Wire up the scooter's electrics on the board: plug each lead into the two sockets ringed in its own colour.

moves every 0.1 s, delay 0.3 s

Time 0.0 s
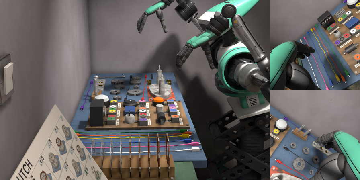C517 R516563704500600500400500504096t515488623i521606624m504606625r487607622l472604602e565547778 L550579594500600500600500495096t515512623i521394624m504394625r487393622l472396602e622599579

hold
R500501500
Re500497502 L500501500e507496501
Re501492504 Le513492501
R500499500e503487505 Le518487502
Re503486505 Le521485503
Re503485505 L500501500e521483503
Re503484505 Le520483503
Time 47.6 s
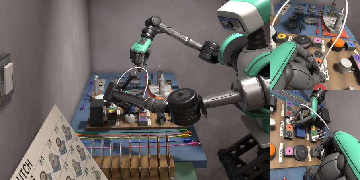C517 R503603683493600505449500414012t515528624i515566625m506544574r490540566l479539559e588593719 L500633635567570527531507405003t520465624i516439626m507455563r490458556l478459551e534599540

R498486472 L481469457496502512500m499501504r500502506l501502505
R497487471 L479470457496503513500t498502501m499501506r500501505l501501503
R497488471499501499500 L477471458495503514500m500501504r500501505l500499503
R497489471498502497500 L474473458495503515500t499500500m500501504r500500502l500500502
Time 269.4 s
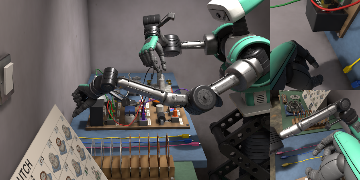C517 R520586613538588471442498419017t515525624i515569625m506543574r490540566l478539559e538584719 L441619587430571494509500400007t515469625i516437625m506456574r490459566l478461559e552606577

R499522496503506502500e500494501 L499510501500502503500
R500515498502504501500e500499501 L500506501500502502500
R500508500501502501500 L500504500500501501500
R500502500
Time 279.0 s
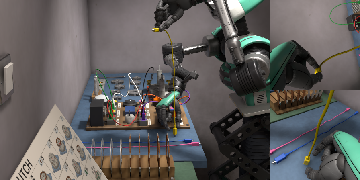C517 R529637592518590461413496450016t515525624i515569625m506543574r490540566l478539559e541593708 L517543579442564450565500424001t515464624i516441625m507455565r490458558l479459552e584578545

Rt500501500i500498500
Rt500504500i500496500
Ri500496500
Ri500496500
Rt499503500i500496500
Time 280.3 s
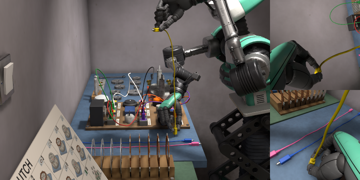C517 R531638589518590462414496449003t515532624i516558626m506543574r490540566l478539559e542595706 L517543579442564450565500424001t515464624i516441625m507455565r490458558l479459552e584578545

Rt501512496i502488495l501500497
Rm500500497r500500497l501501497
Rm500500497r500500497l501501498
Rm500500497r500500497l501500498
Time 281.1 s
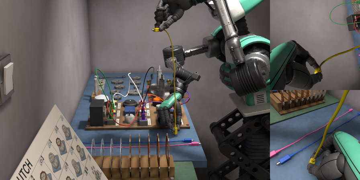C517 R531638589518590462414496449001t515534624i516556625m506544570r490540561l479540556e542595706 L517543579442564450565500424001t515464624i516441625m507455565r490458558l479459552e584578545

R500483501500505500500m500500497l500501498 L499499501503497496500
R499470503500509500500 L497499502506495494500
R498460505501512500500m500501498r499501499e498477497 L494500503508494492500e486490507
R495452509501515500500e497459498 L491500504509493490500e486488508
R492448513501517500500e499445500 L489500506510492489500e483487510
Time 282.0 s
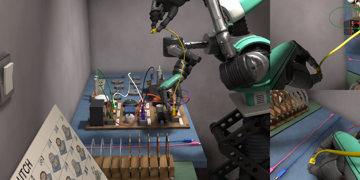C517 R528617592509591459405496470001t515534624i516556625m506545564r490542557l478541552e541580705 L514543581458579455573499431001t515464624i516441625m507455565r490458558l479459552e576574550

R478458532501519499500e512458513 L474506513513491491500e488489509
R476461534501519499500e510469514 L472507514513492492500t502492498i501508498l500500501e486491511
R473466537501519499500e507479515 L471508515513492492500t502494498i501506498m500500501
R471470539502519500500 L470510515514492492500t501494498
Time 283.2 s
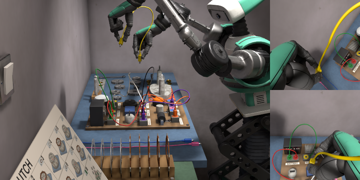C517 R498576634479592466412498548001t515534624i516556625m506545563r490543556l478542551e548546721 L483554599501600501592499460001t516464624i516441625m507455566r490458559l478459553e557567566

R473521536501520500500 L472524513515491496500t501489497i502512496m500500499
R475528533501520500500e495510502 L474525513516491497500t501490497i501510497
R478535530500520499500e494513501 L476527512516491497500t501494498i501506498
R480541527500520499500e492517496 L479528510516492498500t501493498m499500501r500500501l501501501
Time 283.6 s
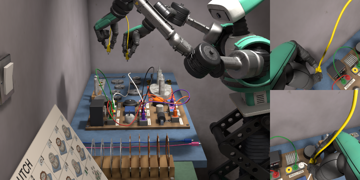C517 R486579650472592473429499570001t515534624i516556625m506545563r490543556l478542551e547548724 L471562606507597522596500471000t515463624i516442626m507455564r490457557l478458551e552570572

R483547522501519499500e491523495 L481530509516492498500t501494498r500501502
R486552517501518500500e491524490 L484533507516491498500m500500502l501501502
R491552512500517500500 L487532505515491499500
R494550509500515500500 L491533503514492499500
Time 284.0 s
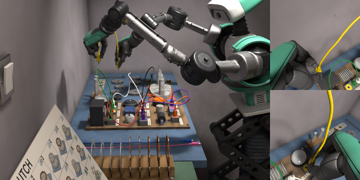C517 R478590662467592481448499585001t515534624i516556625m506545563r490543556l478542551e544553725 L462571611508591541598500481001t515464624i516441626m507455563r490457556l478458551e549577574

R496541505500512499500 L494525502512494500500
R499535503500509499500 L498523502510495500500
R501527501500507500500 L500518500508496500500
R500519500500505500500 L500514499506497500500
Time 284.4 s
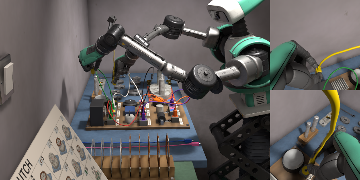C517 R472611669464593490470499595001t515534624i516556625m506545563r490543556l478542551e541563721 L455584614504580560600500493001t515464624i516441626m507455565r490458558l479459553e551589571

R500511500 L500508500
R500504500 L500503500502499500500
hold
L501499500500500500500
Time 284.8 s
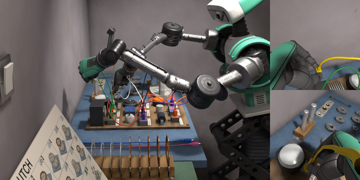C517 R471625670464593495483499599001t515534624i516556625m506545563r490543556l478542551e539570717 L454593615500570571600500500001t515464624i516441626m507455565r490458558l479459553e554596569

hold
hold
R500502500
R500504501501501499500
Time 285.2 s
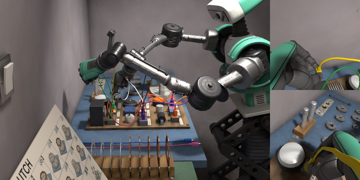C517 R471626670464593495483499599001t515534624i516556625m506545563r490543556l478542551e539571717 L454594615499569572600500501001t515464624i516441626m507455565r490458558l479459553e555597568

R500505501e501500495
R500505500
R500505500
R501507500
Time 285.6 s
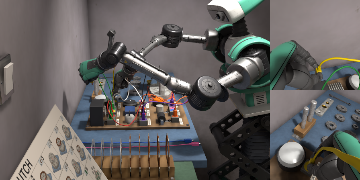C517 R471628670464593496484498599001t515534624i516556625m506545563r490543556l478542551e539572717 L454594615499569572600500501001t515464624i516441626m507455565r490458558l479459553e554597568

R500504500
hold
hold
hold
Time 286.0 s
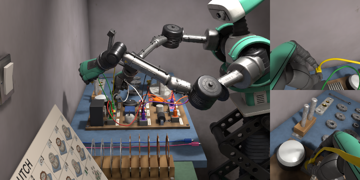C517 R471630670464593496484498599001t515534624i516556625m506545563r490543556l478542551e539572716 L454594615499569572600500501001t515464624i516441626m507455565r490458558l479459553e555597568

R501506500499500500500t501515495i503485494
R500511500498499501500t502524491i504476489m500500501r500500501l501499501
R500512500498492501500t503528488i505473486
R500512501499485500500i504473486r500501500
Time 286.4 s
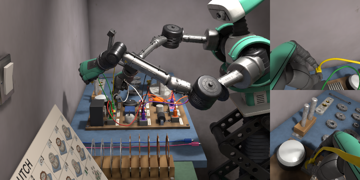C517 R471630670464593496484498599001t516534624i516556625m506545563r490543556l478542551e539572716 L454594615499569572600500501001t515464624i516441626m507455565r490458558l479459553e555597568

R500510501500480499500m500500499l500501499
R500512500500479499500
R499513500500479499500e501496523
R499513500500480499500 L498501500
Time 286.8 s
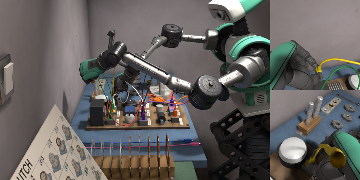C517 R471632670463592491475500597000t516535624i517555625m506545564r490543556l478541552e539572720 L454593615499569572600500501001t515464624i516441626m507455565r490458558l479459553e555597568

R500513499501487498500
R500513498
hold
R500513498500499498500
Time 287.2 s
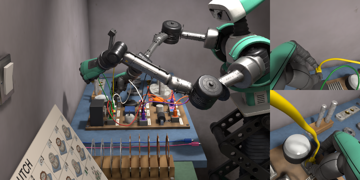C517 R471632671467592480447499585000t520535624i516555625m506545563r490543556l478542551e540570730 L455593615499569572600500501001t515464624i516441626m507455565r490458558l479459553e555597568

hold
hold
R500508499500500499500t499514495i503486494
R500503500500500500500t499500500i500499500
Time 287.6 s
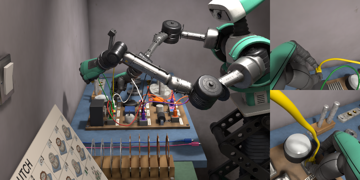C517 R471632671467592480446499584000t520535624i516555625m506545563r490543556l478542551e540569731 L455593615499569572600500501001t515464624i516441626m507455565r490458558l479459553e555597568

R500501500t499499500i499501500
R500499500500500500500t499499500i499501500
R503490501t500499500i500501500
R506479504t500498500i500502500
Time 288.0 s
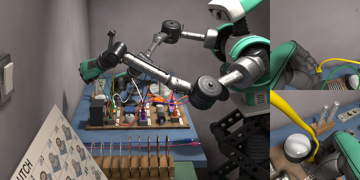C517 R471632671467592480446499584002t521533624i517556625m506545563r490543556l478542551e540569732 L454594615499569572600500501001t515464624i516441626m507455565r490458558l479459553e555597568

R510465508t498495500i499507499m500499504r500498503l500498503
R513456511t497496500r500499503l500499503e508476515 L501500500
R515450512t496498500i499505500m500499508r500498506l501497504e510471516 L503500499500498500500
R515452511r500499504l501499505 L506499497500496500500
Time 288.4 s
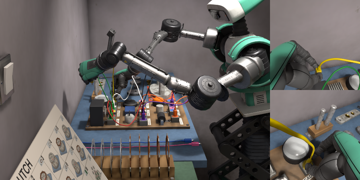C517 R473627672467592480446499584005t520531624i516559625m506545563r490543556l478542551e540568733 L454594615499569572600500501001t515464624i516441626m507455565r490458558l479459553e555597568

R512463508500499500500m500501504l500500503 L511497494499493500500
R509478505500497500500t499500500m500500502r500500502l500500503 L517498492499489500500
R508486504500496500500m500500502r500500502 L522496491499484500500
R509486504500496501500m500500502r500500502 L527497493499481499500
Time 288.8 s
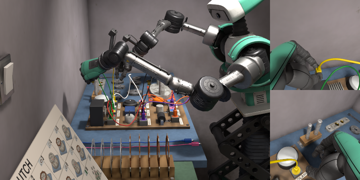C517 R478610676467592480446499584011t516528624i515565625m507543570r490541562l479539556e544558740 L455593614498569572600500503001t515464624i516441626m507455565r490458558l479459553e556597567

R511485504499497501500m500500502r500500502l501500501 L529497500499480499500t500492498i501508498
R512486504499497501500 L529500508499480500500t500491497i501509497m500500499l500499499
R512487504499497500500r500499501 L526503517499480499500t501490497i502510497r500499499
R512488504500496500500 L523507523500480499500t501489496i502512496m500500498r499499498l500499499
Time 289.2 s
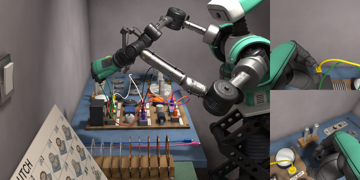C517 R482602678467592478442499581011t516528624i515565625m507543573r490541564l478539559e547555745 L464592611481571568596500527001t515464624i516441626m507455565r490458558l479459553e566598558

R513488504500496500500 L519510526500479499500t501487496i502513496l500500499
R514489504499496500500e508493510 L517513527499479499500i502513495l500500499
R514488504499497501500 L512516526499479499500r500500499
R514489504499497501500 L508520525499479499500t502487496
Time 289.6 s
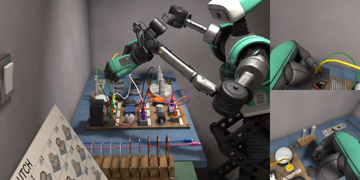C517 R487596679468591476438499578011t515528624i515565625m507543574r490540566l479539559e549553749 L474594618463571560585500552000t515463624i516441626m507455564r490457557l478458552e572597553

R514489503499497500500 L503523522500479499500e474510526
R515490503499496500500 L500524520500479498500
R515490503500496500500 L497526517500479498500t502488496i502511496
R515490503500496501500 L495527517499480499500t501490497i501509497
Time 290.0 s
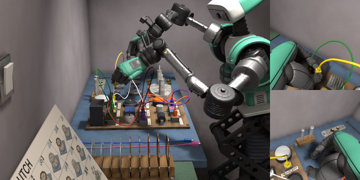C517 R493592680468591473435500576011t515528624i515565625m507543574r490540566l479539559e552551754 L478601627448572546566500575000t515464624i516442625m507455563r490457556l478458551e565601559

R514491503 L493528515499483499500t502491497i501508497
R513492503 L491529512499487499500t501494498i500506498r500500501
R511493502 L492531508i501506498m500500501l501500501
R509494501 L494529505500497500500m500500502r500501502l501501502e500509507
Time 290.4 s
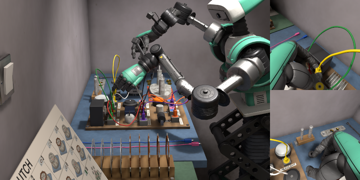C517 R498588681469590471431500572011t515528624i515565625m507543574r490540566l479539559e555550758 L476610632440573532546499589000t515464624i516442625m507455563r490457556l478458551e556606571

R507496501 L497524502e503506501
R505497501 L499516501
L500508501
hold
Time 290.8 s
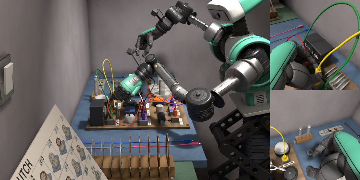C517 R503585682469590470431499572011t515528624i515565625m507543574r490540566l479539559e557549760 L473624636437574523534499594001t515464624i516441625m507455565r490458558l479459552e553611578

hold
hold
hold
hold
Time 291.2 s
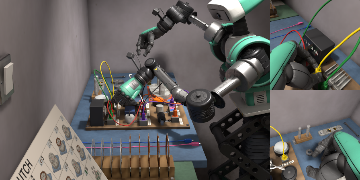C517 R504585683469590470431499572011t515528624i515565625m507543574r490540566l479539559e557548760 L473627636437574523534499594001t515464624i516441625m507455565r490458558l479459553e554612579

L501500500
L502501500499500500500
L502502500
L501503500
L500504500
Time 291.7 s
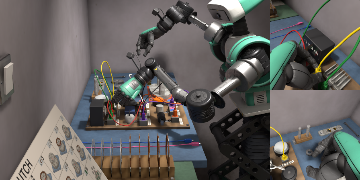C517 R504585683469590470431499572011t515528624i515565625m507543574r490540566l479539559e557548760 L473627636437574524534499594001t515464624i516441625m507455565r490458558l479459553e554612579

L500505500
L500506500
L501506500
L501505500t501493498i501507498m500500501
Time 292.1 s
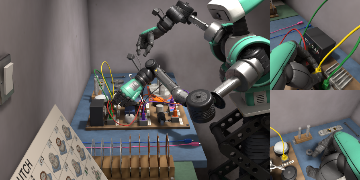C517 R504585683469590470431499572011t515528624i515565625m507543574r490540566l479539559e557548760 L473628636437574523534500594001t515464624i516441625m507455565r490458558l479459553e554613579

Lt501492498i501508498
Lt500491497i501510497m500500499r500499499l500499499
Lt500489497i501511497m500500498r500499498
Lt500488496i502512496l500499499
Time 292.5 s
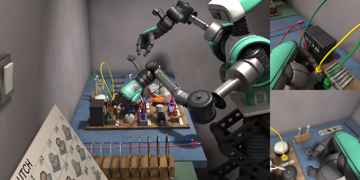C517 R504585683469590470431499572011t515528624i515565625m507543574r490540566l479539559e557548760 L473629636436574523534500594000t516464624i516441625m507455566r490458558l479459553e554613578

L500506501t501480493i503520492
L500510501t502472487i505528486
L499513501499505500500t503471487i506528486
L499514499499512499500t502472487m499500499
L499514498499518499500i505528486l500500499
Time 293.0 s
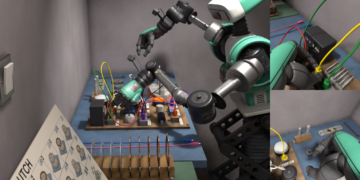C517 R504585683469590470431499572011t515528624i515565625m507543574r490540566l479539559e557548760 L473629636436574523534500594000t516463624i516442625m507455564r490457557l478458552e554613578

L498515498500520498500e517495474
L498516498500521498500e517493475
L498516499500521497500
L498513499500517498500
